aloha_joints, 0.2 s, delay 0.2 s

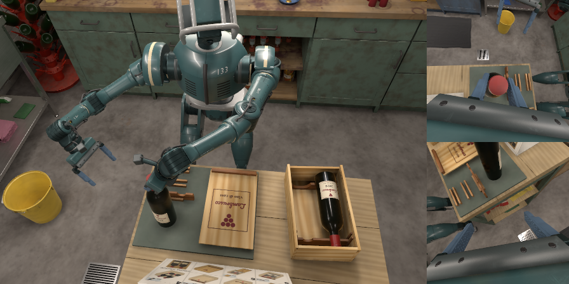R joints 35 58 -8 95 -87 100 -50, 465 -351 168, 19 54 -82, 94 -33 0, 110. L joints 99 -9 -75 29 -66 90 -62, 556 -118 276, -15 -53 -83, -97 26 1, 38. Torso joints 329. Base. Camera 1056 194 1158, -60 -12 -79, -13 99 -5
[1.731, -0.161, -1.316, 0.511, -1.158, 1.565, -1.085, 0.35, 0.606, 1.009, -0.144, 1.650, -1.514, 1.740, -0.879, 1.00, 0.329, 0.000, 0.000, 0.000]

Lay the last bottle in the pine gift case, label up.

[1.730, -0.145, -1.317, 0.546, -1.160, 1.549, -1.054, 0.00, 0.606, 1.009, -0.144, 1.651, -1.514, 1.740, -0.878, 1.00, 0.329, 0.000, 0.000, 0.000]
